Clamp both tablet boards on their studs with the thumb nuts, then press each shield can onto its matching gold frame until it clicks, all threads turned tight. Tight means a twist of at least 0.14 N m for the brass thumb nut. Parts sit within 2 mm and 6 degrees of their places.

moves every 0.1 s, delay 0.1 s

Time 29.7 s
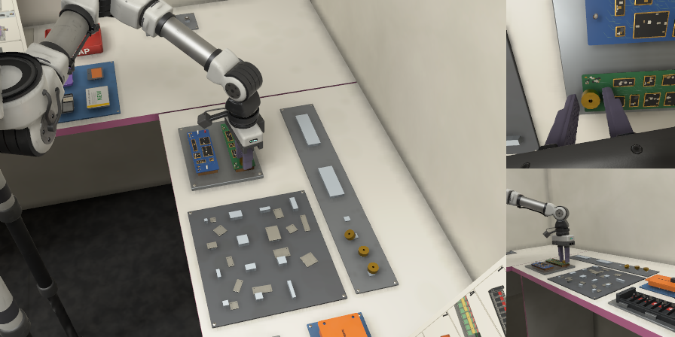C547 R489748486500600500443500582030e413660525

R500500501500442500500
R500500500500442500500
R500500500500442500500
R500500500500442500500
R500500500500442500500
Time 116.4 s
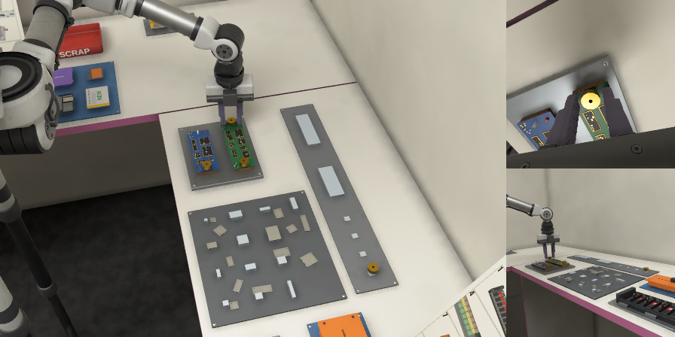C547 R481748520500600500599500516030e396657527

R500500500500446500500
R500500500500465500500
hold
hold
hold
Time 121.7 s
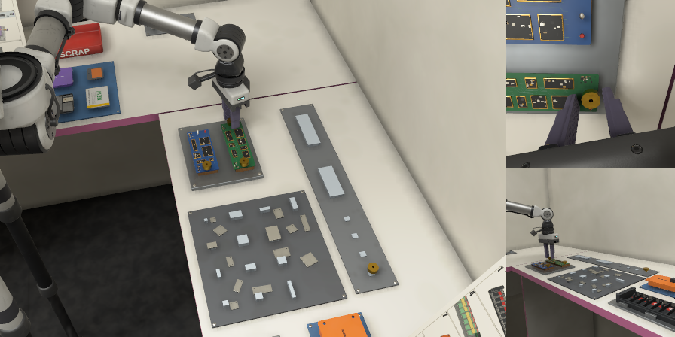C547 R481748520500600500442500582030e394667529

R500500500500446500500
R500500500500442500500
R500500500500442500500e499500500
R500500500500442500500
R500500500500442500500
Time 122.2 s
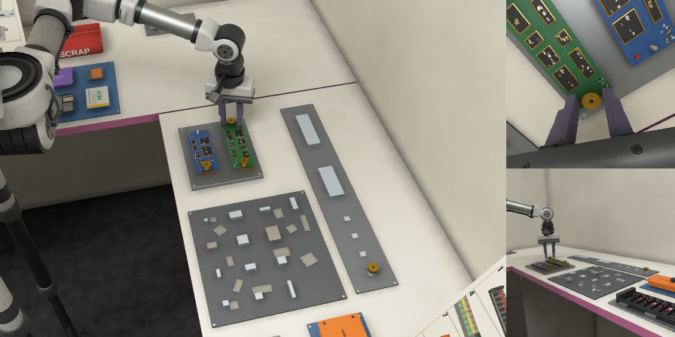C547 R481749520500600500400500494030e394666528

R500500500500442500500
R499500500500442500500
R499500500500442500500
R500500500500442500500
R501500500500442500500
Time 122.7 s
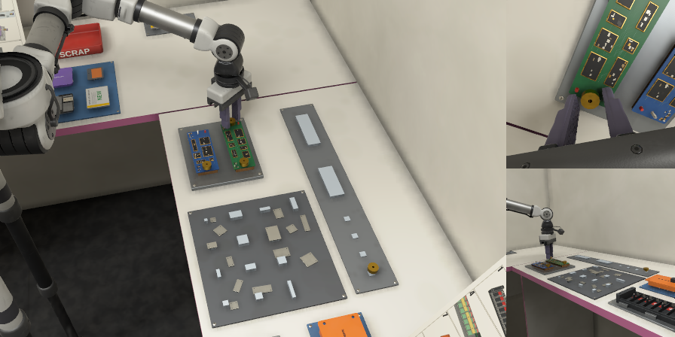C547 R481749520500600500455500411030e394663528

R500500500500442500500
R500500501500442501500e500499500
R500500500500442501500
R500500500500442500500
R500500500501442500500
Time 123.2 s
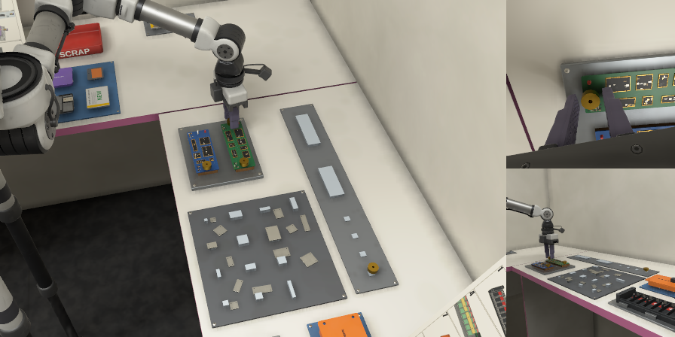C547 R481749520500600500555500416030e395662528

R500500500500442500500
R500500500500442500500
R500500500500442500500
R500499500500443500500
R500500500500443500500
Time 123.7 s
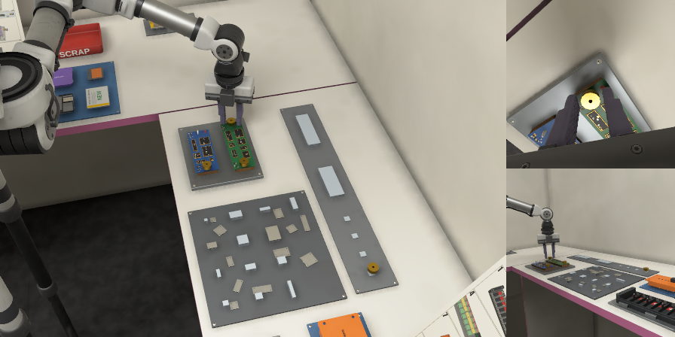C547 R481749520500600500600500495030e396659527

R500500500500442501500
R500500500500442501500e503495499
R500500500500454500500
R500500500500476500500
hold
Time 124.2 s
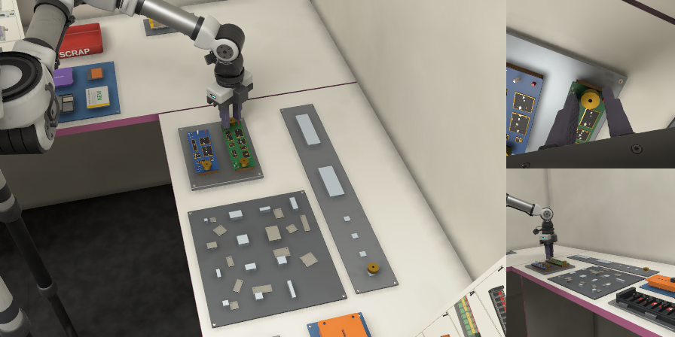C547 R481749520500600500564500577030e397656527

hold
hold
R499500500500501500471
hold
R500500500
hold
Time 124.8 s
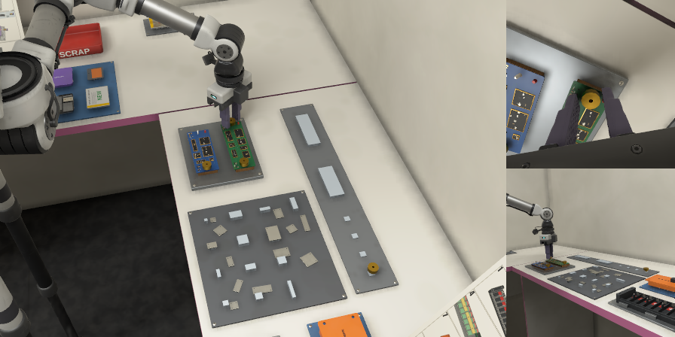C547 R481748520500600500563500577021e397655527

hold
hold
R500500500500506500500
R500500500500518500500
R500500500500534500500
R500500500500547500500
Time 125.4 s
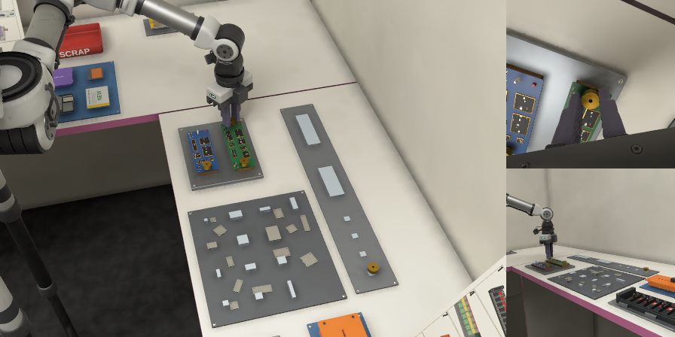C547 R481748520500600500572500570021e397656527

R500500500500555500500
R500500500500557500500
R500500500500558500500
R500500500500558500500
R500500500500558500500
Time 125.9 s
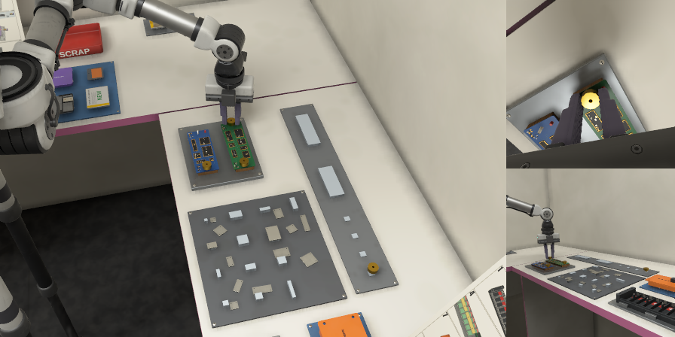C547 R481748520500600500596500472021e396659527

R500500500499558500500
R500500500499558500500
R500500500500558500500
R500500500500558499500
R500500500500558500500e498507501
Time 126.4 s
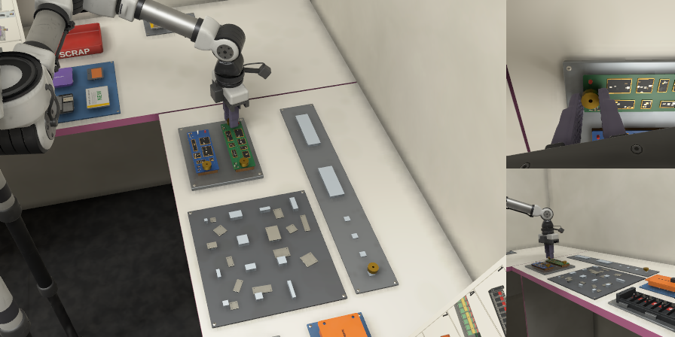C547 R481749520500600500534500406021e395661528

R500500500500558500500
R500500500499558500500
R500500500499558500500
R500500500500558500500
R500500500500558500500
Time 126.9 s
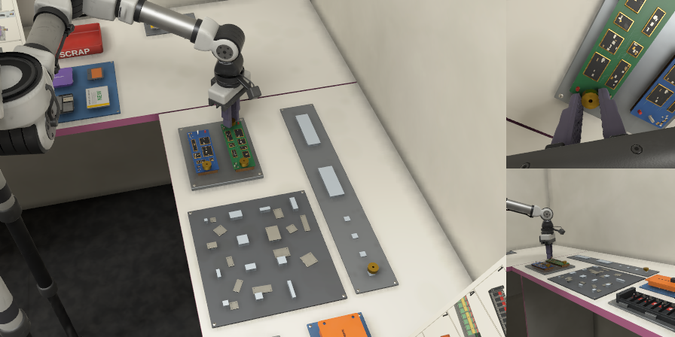C547 R481749520500600500428500430021e394664528

R500500500500558500500
R500500500500558500500
R500500500500558500500
R500500500500558500500
R500500500500558500500
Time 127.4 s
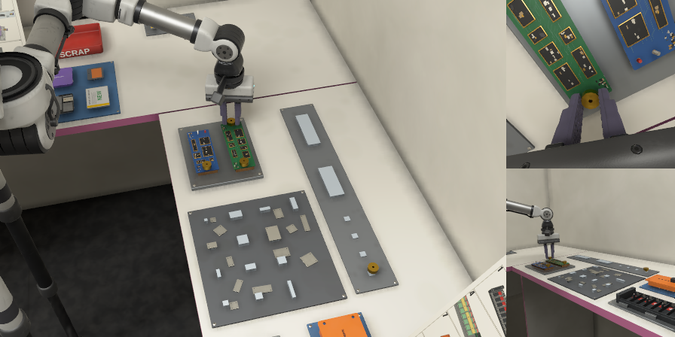C547 R481749520500600500404500527021e393666528

R500500500500558500500
R500500500500558500500
R500500500500546500500
R500500500500523500500
hold
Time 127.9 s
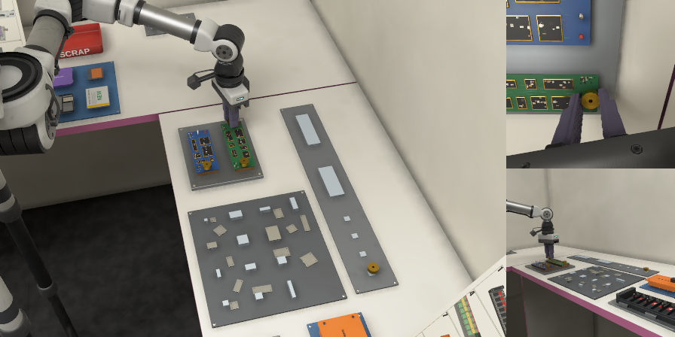C547 R481749520500600500460500592021e393666529

hold
R500500500500500500510
R500500500500500500509
hold
hold
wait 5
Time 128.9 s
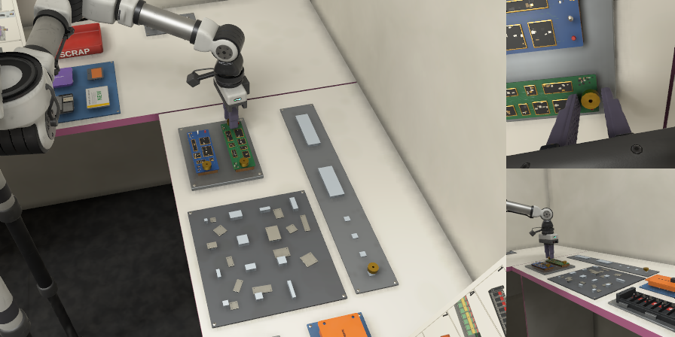C547 R481749520500600500465500594030e393667529

hold
R501500500500498500500
R501500500500488500500e501503500
R500500500500475500500
R499500500500460500500
R500500500500449500500
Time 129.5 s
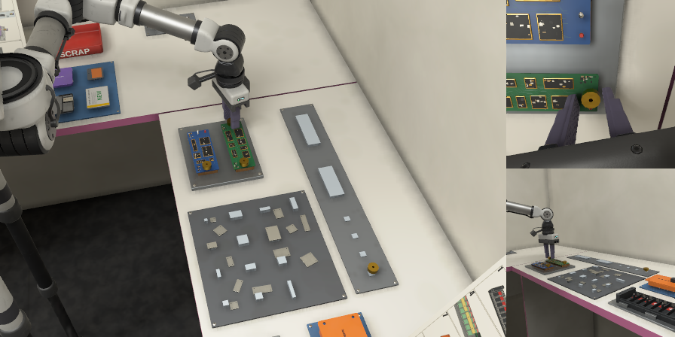C547 R481749520500600500443500582030e393667528

R500500499500444500500
R500500500500442500500
R500500500500442500500
R500500501500442500500
R500500500500442500500e501499500
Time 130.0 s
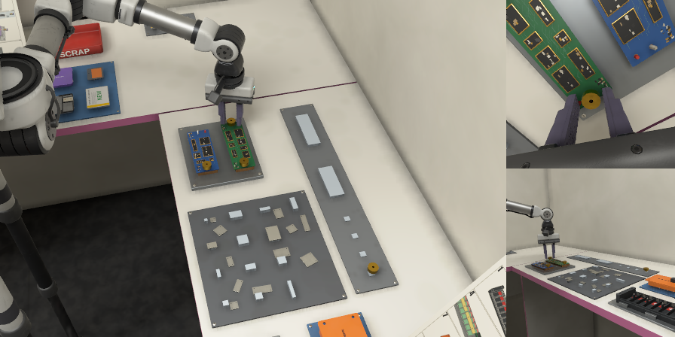C547 R481749520500600500400500495030e394665528

R500500500500442500500
R500500500500442500500
R499500500500442500500
R500500500500442500500
R500500500500442500500
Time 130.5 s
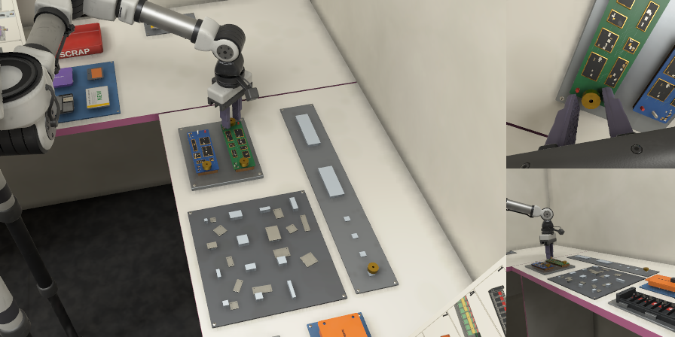C547 R481749520500600500455500411030e394663528

R500500500500442500500e500499500
R500500500500442500500
R500500500500442500500
R500500500501442500500
R500500500501442500500
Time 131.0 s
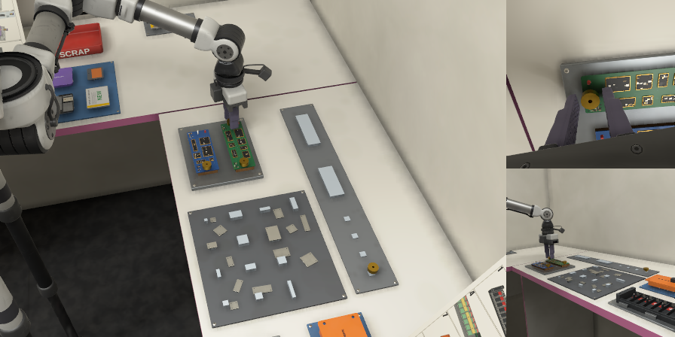C547 R481749520500600500545500411030e395662528

R500500500500442500500
R500500500500442500500
R500500500500442500500
R500500500500442500500
R500500500500442500500
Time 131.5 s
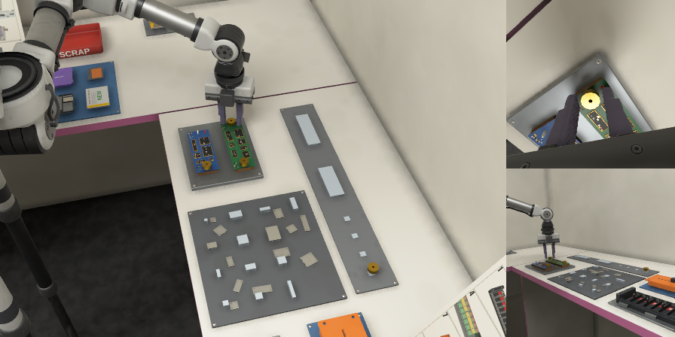C547 R481749520500600500600500505030e396658527

R500500500500443500500e502496499
R500500500500446500500
R500500500500465500500
hold
R500500500500498500500
